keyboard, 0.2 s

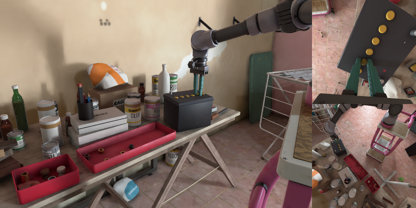R 209 337 1116, 1 100 0, -73 0 68, 16. Camera 502, 0 34 94, 100 0 0

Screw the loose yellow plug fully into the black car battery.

> e23 x5
